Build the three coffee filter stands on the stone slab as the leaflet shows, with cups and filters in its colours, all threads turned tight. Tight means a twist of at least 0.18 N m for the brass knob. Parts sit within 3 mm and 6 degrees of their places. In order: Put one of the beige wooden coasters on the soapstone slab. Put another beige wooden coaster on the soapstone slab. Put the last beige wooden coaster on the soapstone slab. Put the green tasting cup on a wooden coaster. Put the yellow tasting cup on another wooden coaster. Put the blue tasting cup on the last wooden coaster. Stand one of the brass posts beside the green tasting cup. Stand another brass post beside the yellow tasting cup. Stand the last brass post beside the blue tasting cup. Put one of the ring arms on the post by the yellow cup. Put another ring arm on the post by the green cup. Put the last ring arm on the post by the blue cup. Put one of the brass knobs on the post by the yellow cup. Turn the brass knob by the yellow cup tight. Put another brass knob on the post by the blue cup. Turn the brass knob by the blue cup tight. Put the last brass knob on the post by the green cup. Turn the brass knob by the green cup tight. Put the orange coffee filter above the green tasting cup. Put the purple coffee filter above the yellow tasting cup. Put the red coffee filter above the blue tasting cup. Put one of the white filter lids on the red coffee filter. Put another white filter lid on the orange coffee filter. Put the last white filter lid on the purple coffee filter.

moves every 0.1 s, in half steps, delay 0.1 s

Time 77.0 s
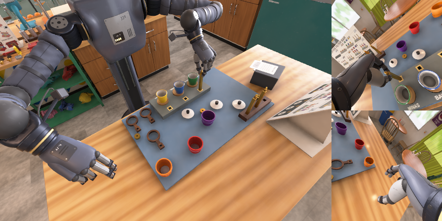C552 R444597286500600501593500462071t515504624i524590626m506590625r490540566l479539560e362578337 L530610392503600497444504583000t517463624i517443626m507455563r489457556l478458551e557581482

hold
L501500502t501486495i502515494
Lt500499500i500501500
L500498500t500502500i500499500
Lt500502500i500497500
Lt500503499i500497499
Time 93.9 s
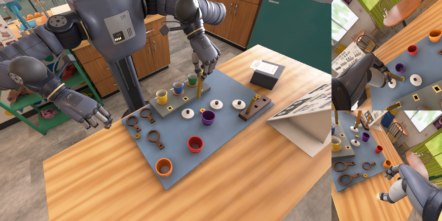C552 R434597323500600499593500463050t515515624i524579625m506579625r490540566l478539559e335565350 L521591363500600499443501582000t515465624i516445626m507455562r489457556l478458551e550571446

L396514506e473480451
L412526506e475484459
L430538505e477494467
L454542503e484498479
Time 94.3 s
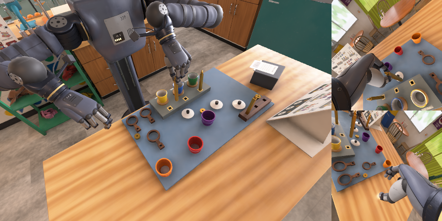C552 R434597323500600500593500463050t515515624i524579625m506579625r490540566l478539559e335565350 L498594364501600499443501582000t515465624i516445626m507455562r489457556l478458551e544569435

L476540502e493502492
L489532501
L497522502
L500510500
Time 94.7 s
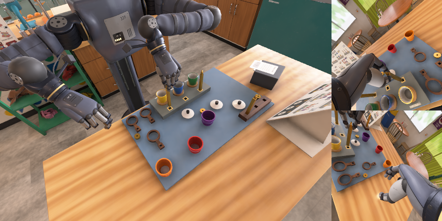C552 R434597323500600500593500463050t515515624i524579625m506579625r490540566l478539559e335565350 L492603364500600499443501582000t515465624i516445626m507455562r489457556l478458551e541570432

L500504500
hold
hold
hold
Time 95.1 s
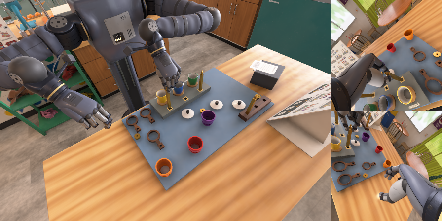C552 R434597323500600499593500463050t515515624i524579625m506579625r490540566l478539559e335565350 L491605364500600499443501582000t515465624i516445626m507455562r489457556l478458551e541571433

hold
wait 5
L502498499500498500500
L503498498500494500500
L503500496500492500500
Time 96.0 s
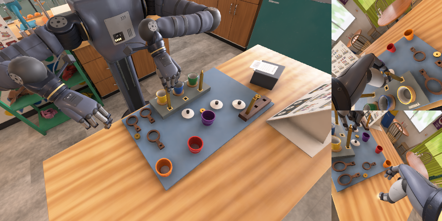C552 R434597323500600499593500463050t515515624i524579625m506579625r490540566l478539559e335565350 L492605364500600499443501582000t515465624i516445626m507455562r489457556l478458551e541571433

L501506497
L500508500
L501506502
L501506502
